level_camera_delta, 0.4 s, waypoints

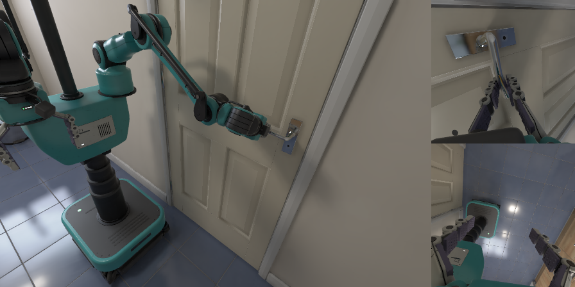R -390 339 401, 0 100 0, -61 0 -79, 116. L 218 393 675, 53 50 69, -31 87 -39, 16. Camera 1408, 4 57 82, 100 -7 0

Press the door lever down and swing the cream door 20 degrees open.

R500500500500500500500 L500500499500500499484
